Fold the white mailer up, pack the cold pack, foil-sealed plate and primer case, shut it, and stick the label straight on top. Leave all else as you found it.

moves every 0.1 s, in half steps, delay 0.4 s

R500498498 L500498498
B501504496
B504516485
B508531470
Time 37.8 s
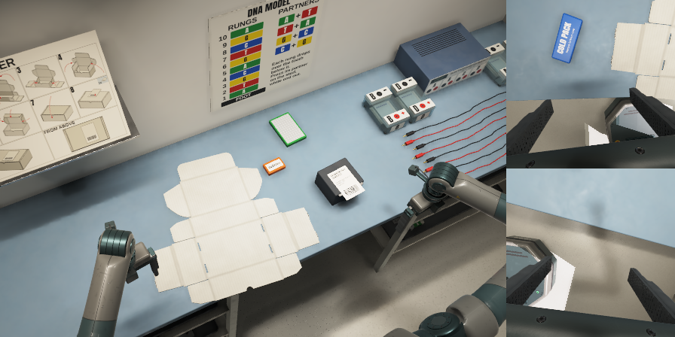C559 R655902446500600500584500554128e725843398 L439873379500600500584500554128e437817295

B512545457
B514553450
B515556447
B514552450
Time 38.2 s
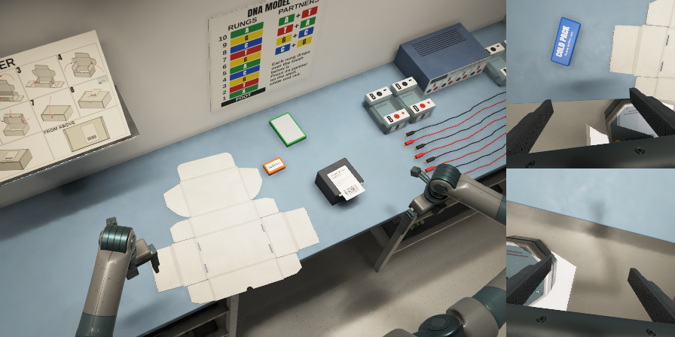C559 R656903444500600499586501551128e724843396 L439872383499600500586501551128e435817297

B512544457
L506496499 B509531469
B505516484
hold
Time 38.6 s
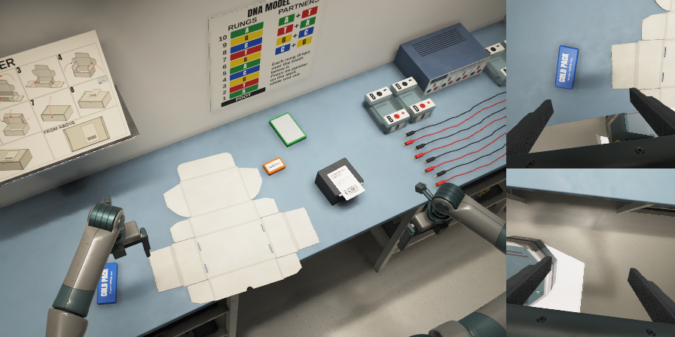C559 R654902425500600500593500537128e715843365 L430873400500600500593500537128e413817318

hold
R505500497
hold
hold
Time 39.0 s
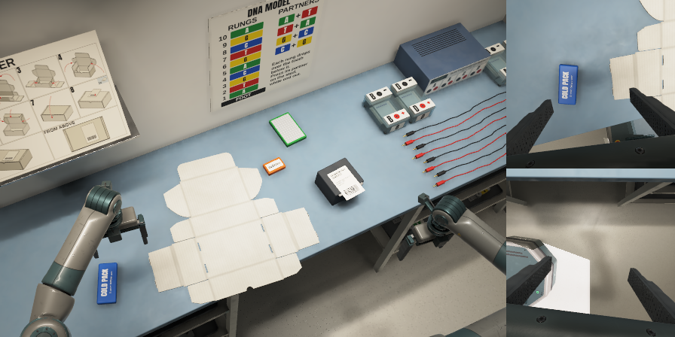C559 R654902419500600500595500531128e711842355 L428873407500600499595500531128e406817326

hold
hold
hold
R430538474466500529460 L523510492500532500460
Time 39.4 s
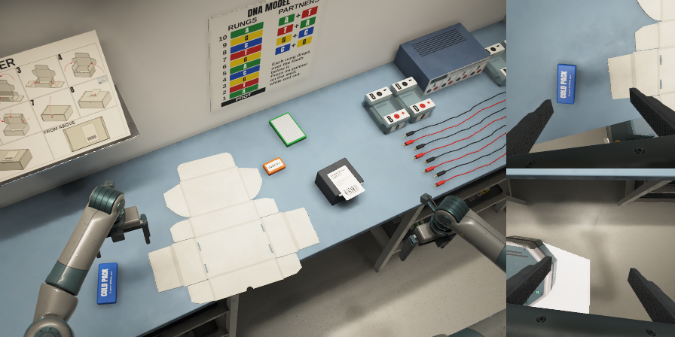C559 R655902419500600500595500531128e711843355 L429872407500600500595500531128e406817326

R354566451434500559460 L544522487500566500460
R290544437409504585477 L568534482500600500470
R268482440404508597500 L580540481500616500500e501520512
R272408450407516600500 L587540477500624500500e504518516
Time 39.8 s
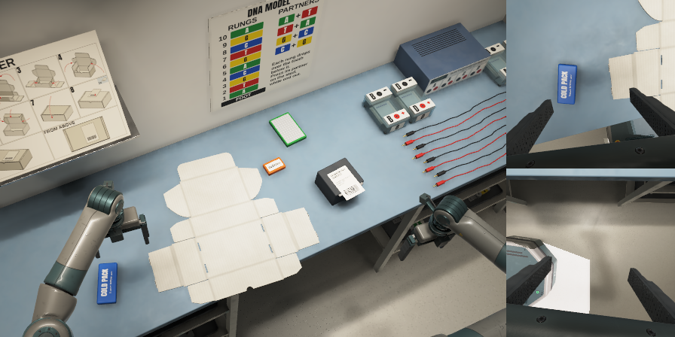C559 R653903418497600497595504531107e710844356 L430873407500600500596500529114e406817326

R286356465411524601500 L588540473500628500500e504520518
R305330510419540602500 L588542473500630498500e508526525
R320322564425556600500 L587544475500630498500e508528527
R332334612429572591500 L585546478500626498500e508532527
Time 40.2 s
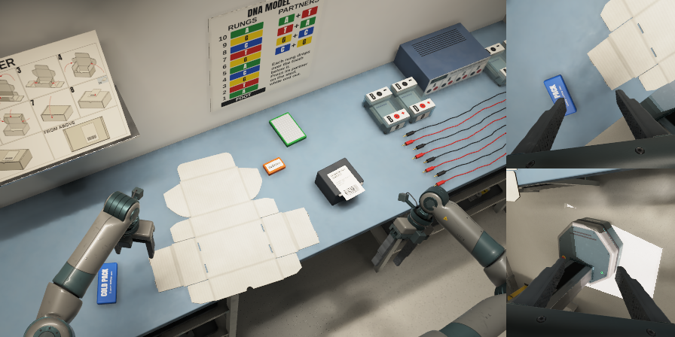C559 R622907410456579456582554516084e702862369 L440878405499600500598501478084e406820327

R341348643426580579500e449596502 L582546480501624498500e511530528
R349364649419578565500e438594509 L575550480503620497500e508534525
R350374647410568554500e420596517 L569552479505616497500e509534520
R351390651402558546500 L565558480505614497500
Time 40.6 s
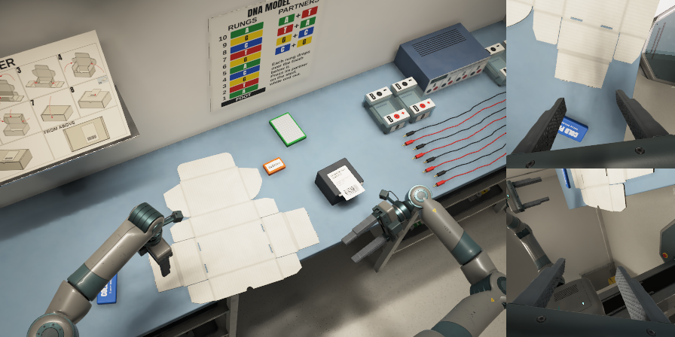C559 R590882413417519448538587469084e693878376 L454885401499600500558500419084e407823330

R347414660394550538500 L561562481505616497500
R344442665390544528500 L558564484505614497500
R342468657391538516500 L554564485505610497500
R343490644392532505500 L550562486505606497500
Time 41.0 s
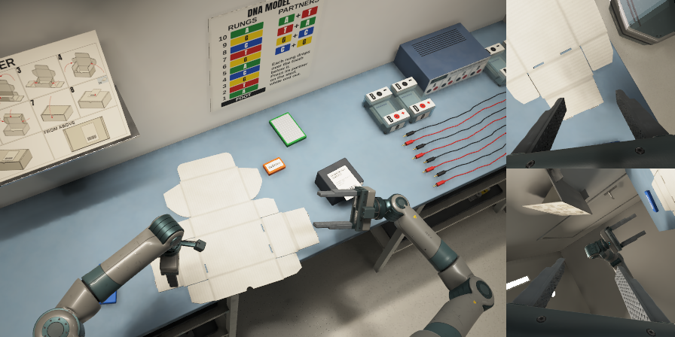C559 R562858440406467494483562423084e679896380 L468895398501600502486502401084e408829335

R360512620394530495500e421384616 L546558487505598497500e511536520
R382532598396530486500e431356609 L542554488503592497500e515530519
R417550565397530473500e451334594 L534544488504574499500
R461560526403526464500 L523526492502548500500
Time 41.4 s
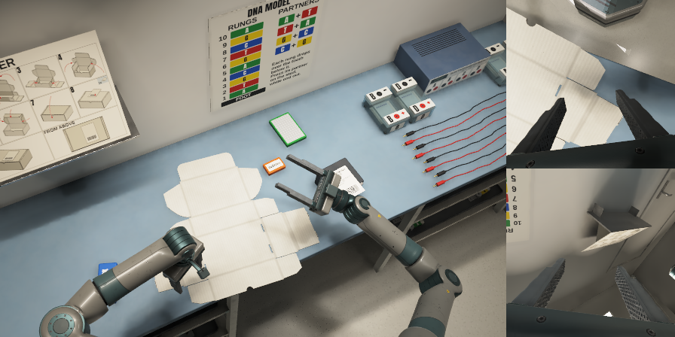C559 R536851466414464536460505408084e661897394 L477906396504600503430505428084e410837338

R502564489407522454500 L511512495502522500500
R537566450413514453500
R560562418413504455500
R575560385414496459500
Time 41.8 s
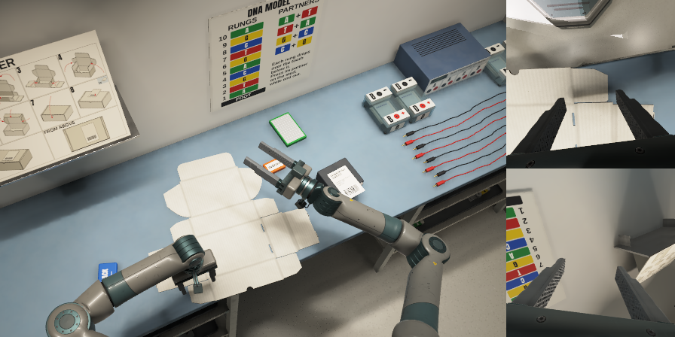C559 R519857480419500559446460426084e651874410 L483913394506600502406507466084e411841341

R582556361413488463500
R583554347416484467500
R578554344420484468500
R571556349431484463500
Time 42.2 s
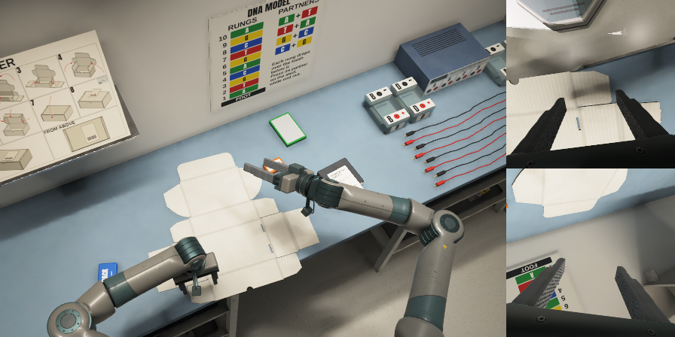C559 R525866472427541555432446450084e654854413 L483914394507600502405507469084e411842341

R561558358444486456500
R553562370460484446500
R547566380472484437500
R546568392485482428500e410458536
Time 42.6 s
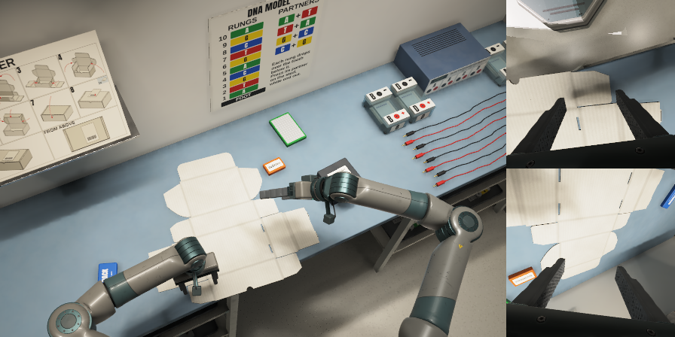C559 R540877446437575519423442474084e662841409 L483914394507600502405507468084e411842341

R547568402495480421500e384450540
R539580429503482434500
R523604458504488456500
R512618483
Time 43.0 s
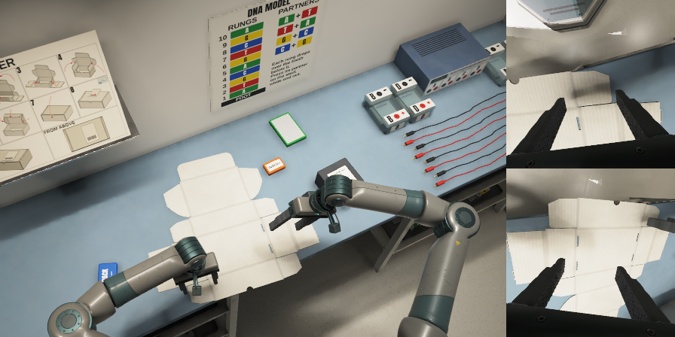C559 R548888426464593499409465476084e655836412 L483914394506600502405507468084e411842341

R507614494
R503582497
R500546498
hold
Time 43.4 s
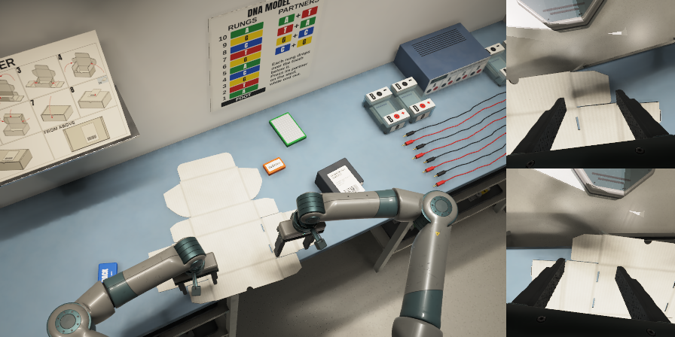C559 R553903417493600498405493469084e642836417 L483914394507600502405507468084e411842341

hold
hold
R501498498
hold
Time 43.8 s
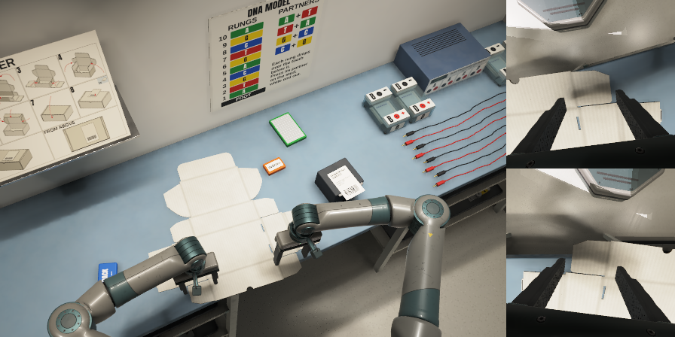C559 R553914417494600498405494469084e642842418 L483914394507600502405507468084e411842341

hold
L501498496
L501496496
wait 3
R500502500 L501502498
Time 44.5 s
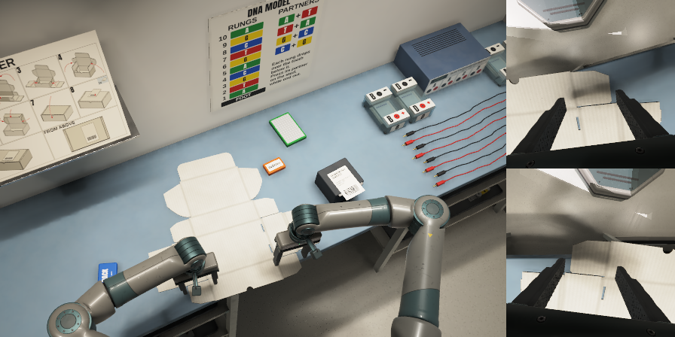C559 R553914417494600498405494469084e642842418 L483914394507600502405507468084e411842341

R500522500 L500524500
R499544502 L499546502
R499550502 L499552502
R499542502e496522501 L498542500
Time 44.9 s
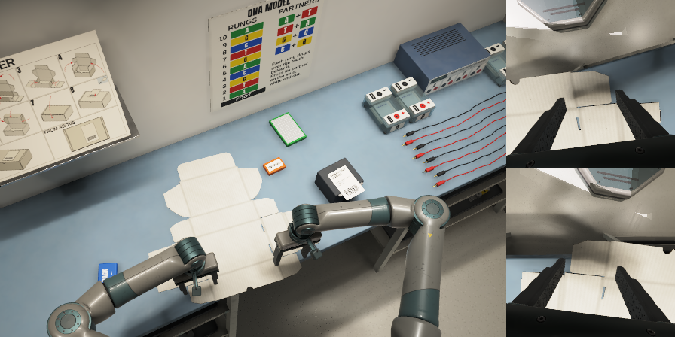C559 R553914417494600498405494469084e642842418 L483914394507600502405507468084e411842341

R500524500e496512501 L500524498
R501510498500500502500e502502500 L501510498
Re502502500
hold
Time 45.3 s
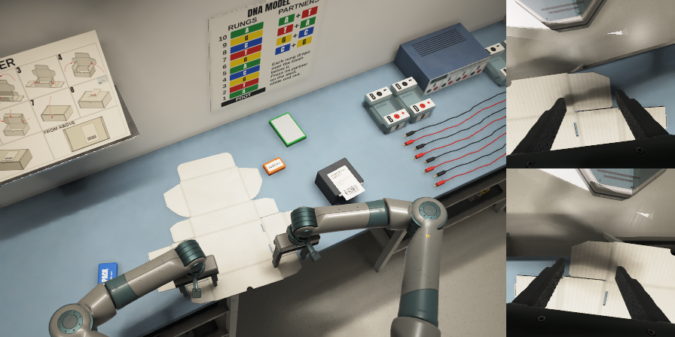C559 R552921418494600498405494469084e641846418 L483921394507600502405507468084e411846341

hold
hold
R490504494 L513502501
R481504490 L522504505
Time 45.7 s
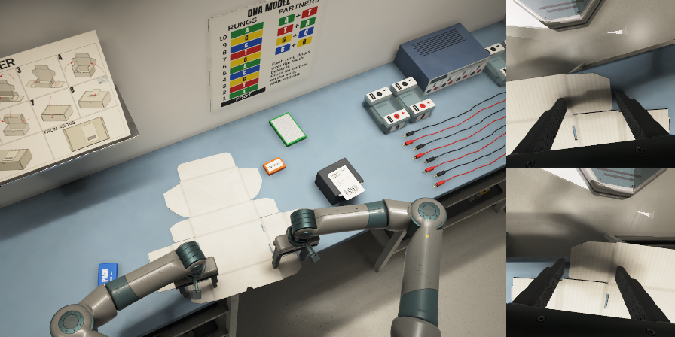C559 R553922418494600498405493468084e641846418 L483922394506600502405506468084e412846341

R479502491 L522500505
R484496492 L515496503
R488484495 L509482502
R488468495 L511468502
R486456493 L515456503
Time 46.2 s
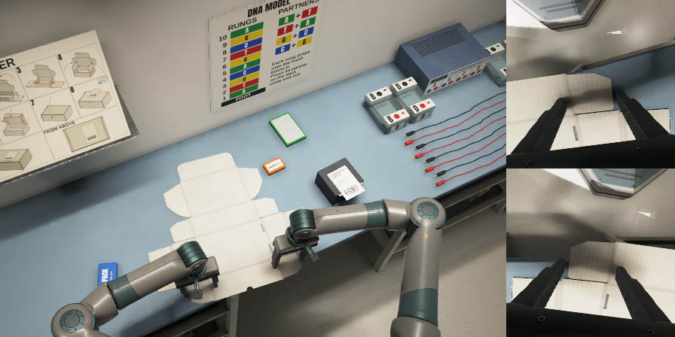C559 R552922417495600499405495469085e639846418 L484922395505600502405506468084e413847343

R481450490 L521450503
R474450488498500507500 L528450506502500493500
R468450485496500509500 L535452508504500491500
R463454484495500514500 L539454509505500486500e503482503
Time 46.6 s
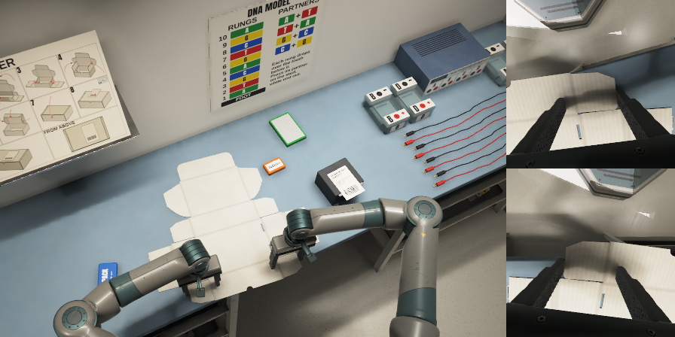C559 R550920417495600498405495469086e638844419 L485920395505600502405505468085e413845343

R461460485494500516500 L542460511506502484500
R468472485494500516500 L535472508506502484500
R477486489 L524486505
R493504496499500504500 L508504500501500496500
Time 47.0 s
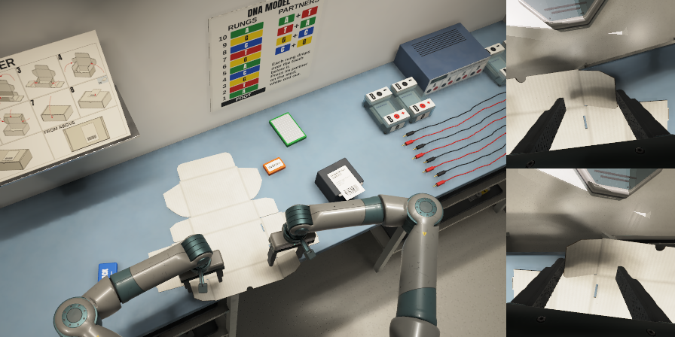C559 R547912416493600498405493469086e637840419 L488912396506600502406507468085e415841345

R508520500501500498500 L492520494499500502500
R519534504502500493500 L481534490498500507500
R524540505502498491500 L479540489496500507500
R519538504 L484538492497500505500
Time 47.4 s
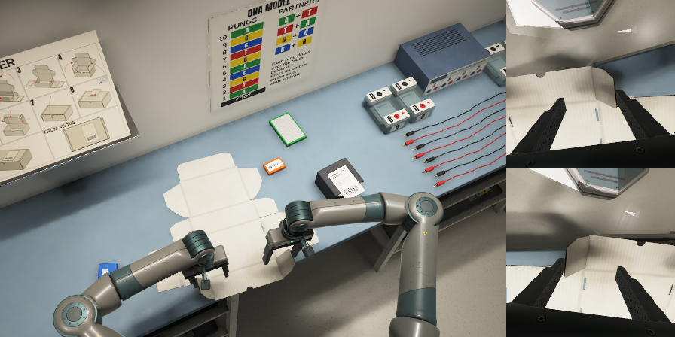C559 R544907415488599496406487469085e636840419 L492907397512599505406513469084e415839345

R513532501 L490530494
R508518500e512508497 L493518496
R508506500499500504500 L492508494
R511498502 L490500494
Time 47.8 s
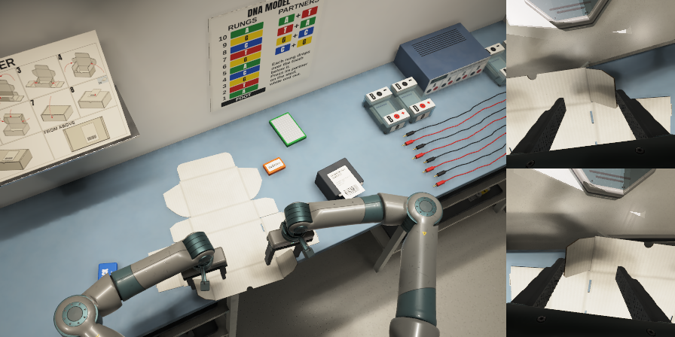C559 R547911416494600498405493469085e636841419 L488911396506600503405507468085e415841345

R515496503 L486496493
L488494493
R508496500
hold
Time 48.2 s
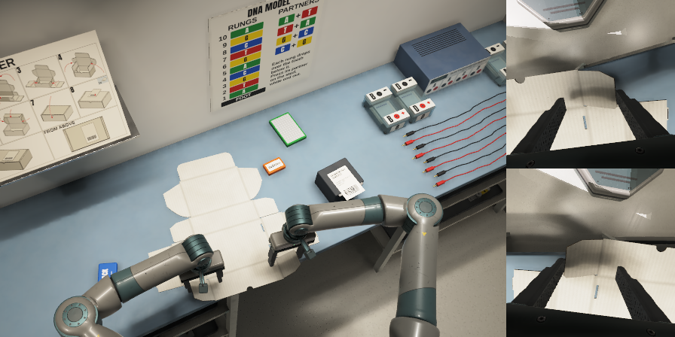C559 R549914417494600498405494468084e638842419 L486914395505600502405506468084e414842344

hold
hold
R501498498
hold
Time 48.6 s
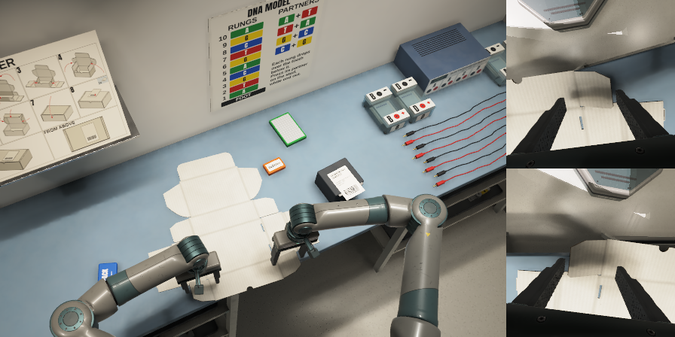C559 R551914417493600498405493468084e640842418 L484914395506600502405507468084e412842342

R503496495
hold
hold
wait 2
R522506497492500525472 L484506483508500473473
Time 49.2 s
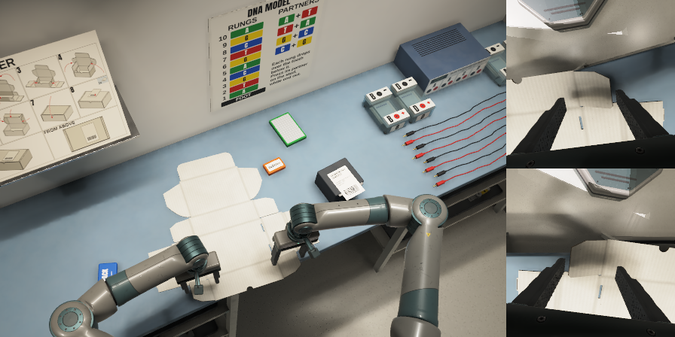C559 R551914417493600497405493468084e641842418 L484914395507600502405507468084e412842342

R542512494482500552500 L470510468518500448500
R545514489475500574500 L471514466525498426500
R525510486474500580500 L490510474528500421500e423574323
R497502488479502567500 L510502491525498434500
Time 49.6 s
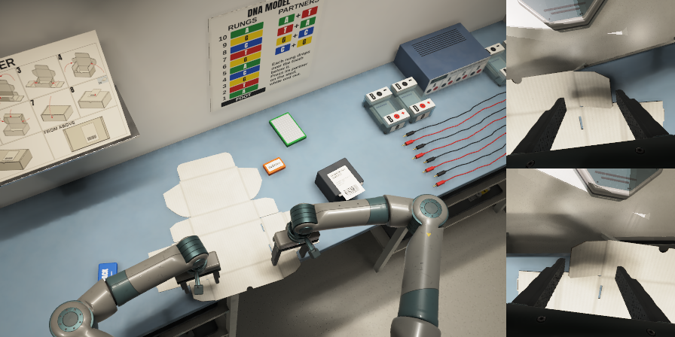C559 R551914417491600497406490468064e642842417 L484914395509600503405509469069e411843340

R475498492485502551500 L524496507519498450500
R463498492497506532500 L534498514516494473500
R463502490507508519482 L535502516516492488482
R473502490508508508500 L529502510512492499500
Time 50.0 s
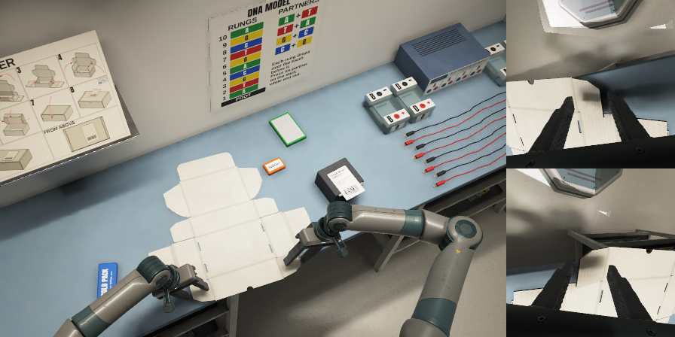C559 R556916415453587483418450472056e670855404 L481916390547587516418550473057e397854313

R484502492505506505460 L519502504508494500461
hold
hold
L504500499500500500500
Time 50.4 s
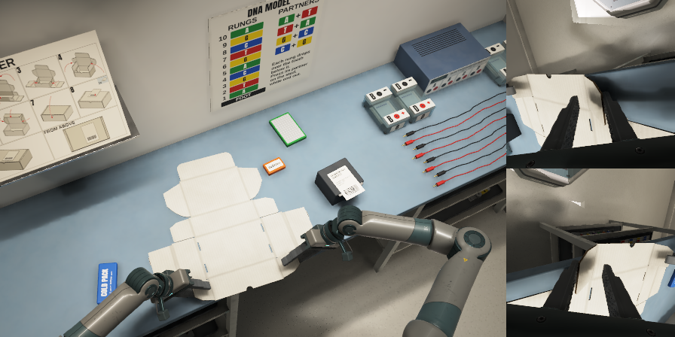C559 R551916414440579486425439475038e673859401 L486916392556579525425561475039e396858309

hold
hold
hold
R498498500487502499500e490494509 L500498502490498492500
R497494505471504501500 L499494504479496480500
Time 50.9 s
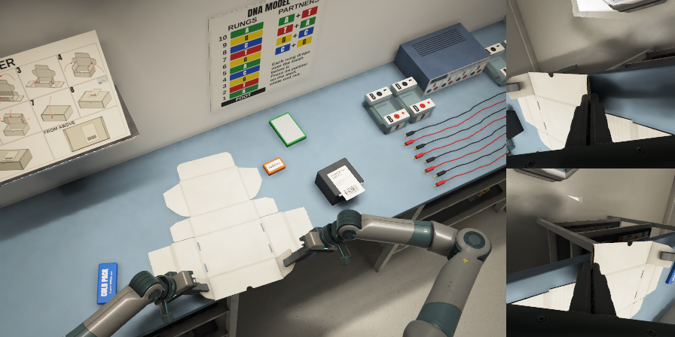C559 R550916413439578487426438475002e673859401 L487916393556579526425561475002e396858309

R495490512455510501500 L492490510466490471500
R491486514447518500500 L487486513459484465500
R488486519442528499500 L481486517452474464500
R485488522439538496500 L478486520448464465500e505508511
R488490526436548491500 L478490522443452468500
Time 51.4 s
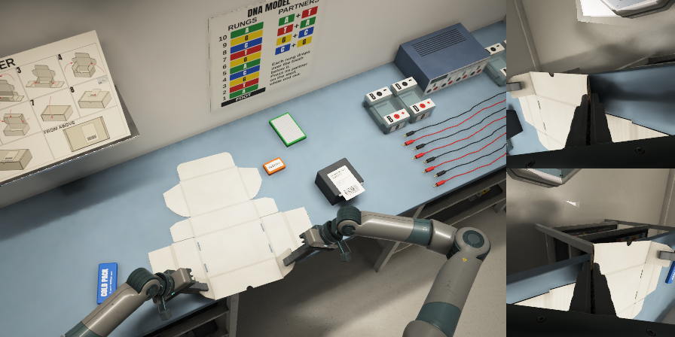C559 R550915414439576478426435483002e672859402 L487916393562576520430565469002e397859310

R488494528433558485500e485506508 L476494522440442471500
R490500527431566477500e491494506 L475500523432434475500
R490506527429574470500 L472504519425426481500
R495508522427584462500 L472508513418418485500
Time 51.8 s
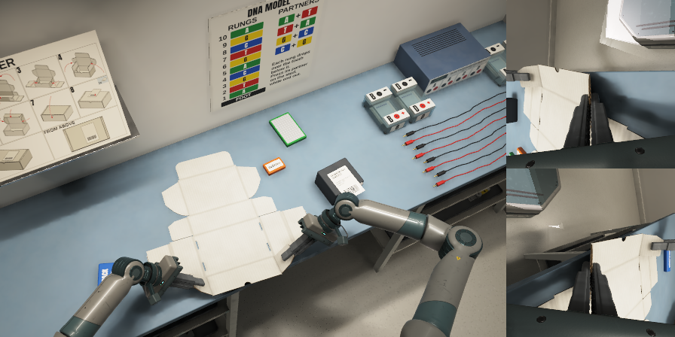C559 R548913418435566463425435516005e668863404 L483914396574566510450565443005e398862312

R497510515424592457500 L473510507415408488500
R501512506425596454500e521454495 L477510499414404492500e484458469
R497508497427596454500 L486506495414402494500e485450473
R494502491431592453500 L494500493417408495500e488438486
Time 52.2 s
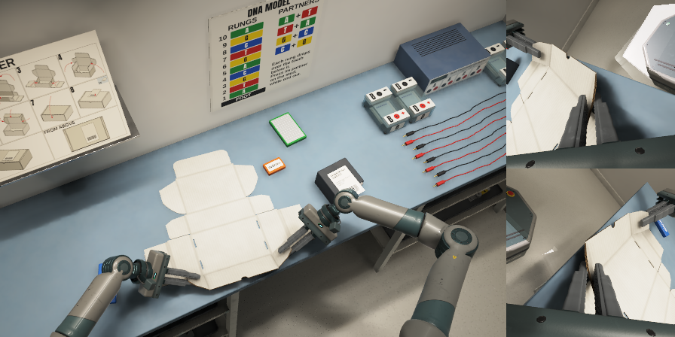C559 R546913421430559461430456557013e667863405 L480914399580560511478545413013e398862312

R489498490431588451500 L499498494417412495500e495434503
R487496491430582449500 L503496495415416496500
R480492494430578447500 L502492501413420496500
R477490499428572447500 L502490510413426496500
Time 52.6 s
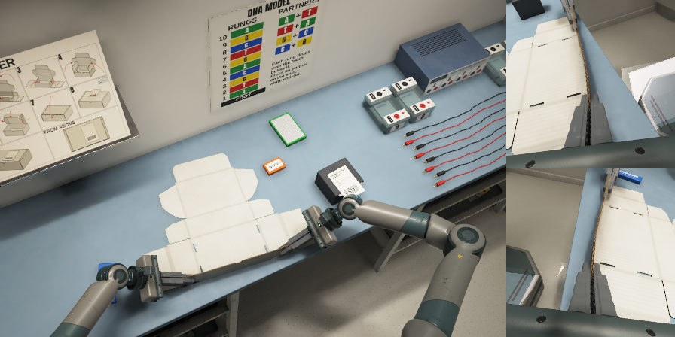C559 R546915423426562474472507596003e671855403 L476915399575562523535493406003e395856306

R475492506428566449500 L502490518415434496500
R477494514429558453500e409452542 L504494524416442493500e533456587
R478498520431548459500e410474538 L503498528420452490500e538472592
R480504521433540462500 L501504529423460490500e546488598
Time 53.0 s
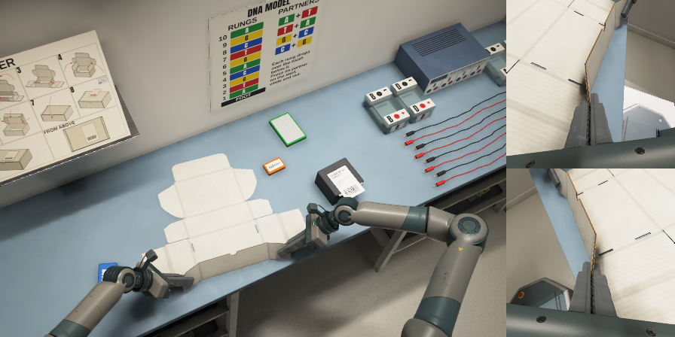C559 R544914422435573479523545586002e665842408 L476914399564573523570455445002e396845310

R482508521441532469500 L500510527434468489500e543506584
R488510517451524477500 L499512523446476490500e540514575
R490510511466516486500 L501512514463484490500
R495510497475508492500
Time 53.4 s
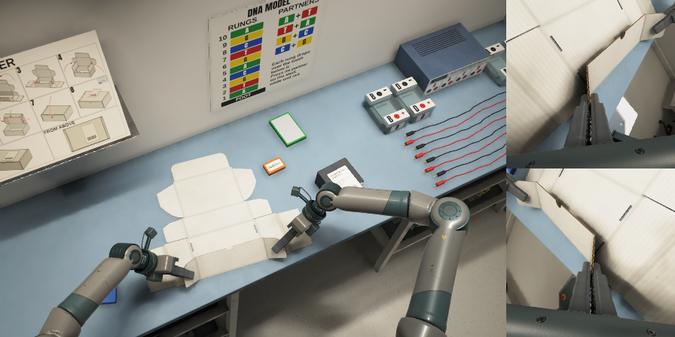C559 R541914425449578465557562555003e650836415 L476914403562578503578438490003e402838325

R500506490494496501500 L507508494497504497500
R502502483515488513500 L509504486521512501500
R508498473535474525500 L510500475544524504500
R515496468547464534500 L510498465558536503500
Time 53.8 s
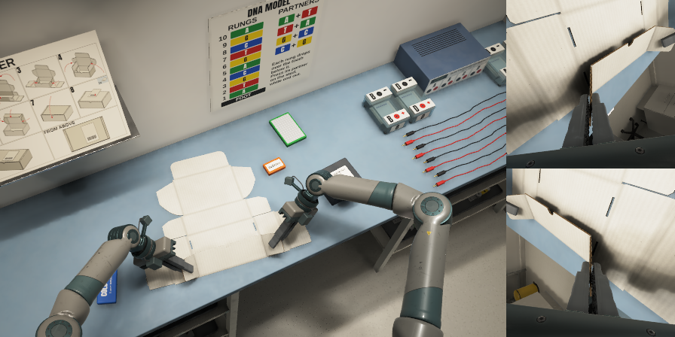C559 R540914428452576457568564537006e643836417 L475914406565576494576436511006e406838332

R519498467560452543500e579520471 L505500462575548503500e461520421
R522502470567440548500e581534468 L501504463583560503500e462532419
R523506476574428550500e571542471 L496506468588572506500e469536429
R519508485577420547500 L494508477589580510500
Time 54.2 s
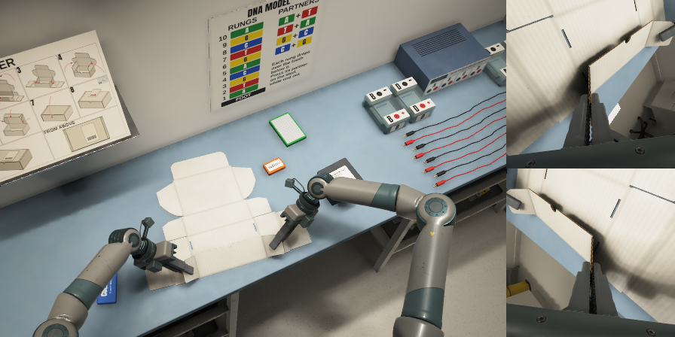C559 R540914426451578461559563550003e646837416 L475914405563578499578437496004e404839330

R513508495575412540500 L495508489583586513500
R506508501571406530500 L495508497576594519500
R500506508561398522500e454530523 L496506507562602518500e520524551
R491506514549390515500e411522542 L498504517548610519500
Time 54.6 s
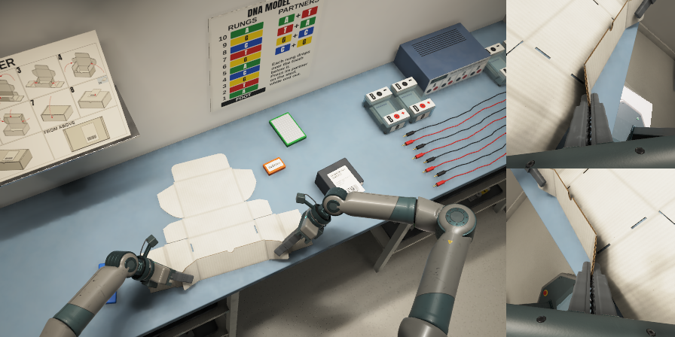C559 R544915422438573473515545588003e662844409 L475915399566574516565455439003e397845313

R482504521536382506500e360514560 L503502528533618517500
R475502523527376500500e317504569 L508502535520624516500
R466500521519372495500e286496561 L515500538512628516500
R461498516515372494500e263492551 L521498536510628514500
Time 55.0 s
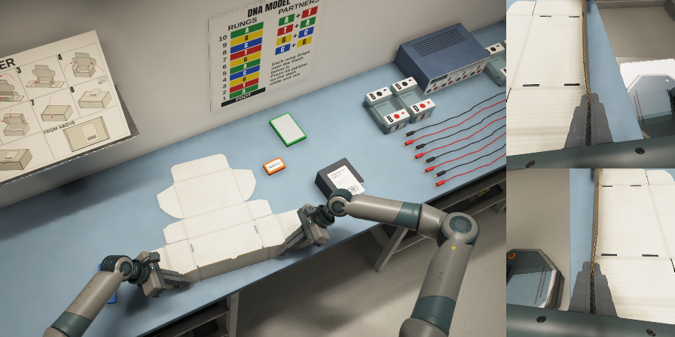C559 R545916423441573466460510591003e660850410 L473916399567574508523490403003e398851316

R459496510511374495500e260492529 L526496533507626511500
R461498501507380496500e268492510 L529496526504620509500
R467498498505402497500 L526496521502598508500
R478498495503432497500 L521496511501568506500
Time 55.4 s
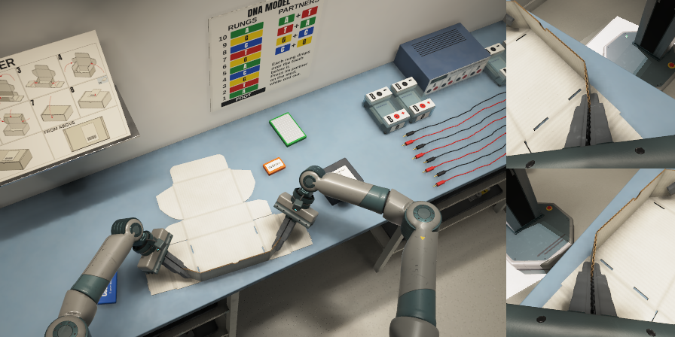C559 R541916428473578444410499543002e631851420 L474917406555578471453501412002e413851343

R499498494503496497500 L504496499501504504500
R518500496503556497500e588504506 L487498487501446504500e438502449
R532500494501598498500e663504504 L476498477500402502500e383502396
R535500492500610498500e686502495 L477498473499390502500e376502377
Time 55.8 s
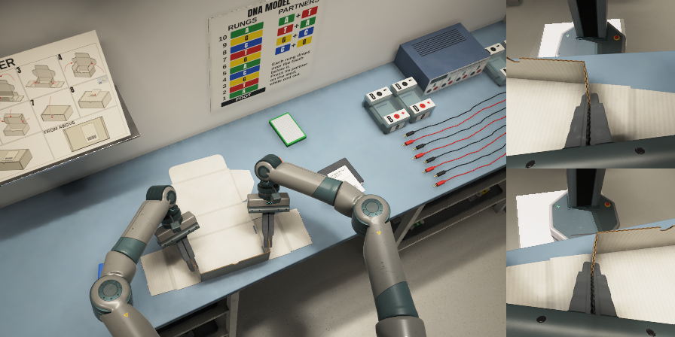C559 R535916428509580440401499485002e600850421 L479916409529580447412500453002e435850364

R530500489499594496500 L484498475499406502500e400502390
R522498489499570496500 L491496480499432502500e430498414
R512498491501542494500 L497496488497460505500
hold
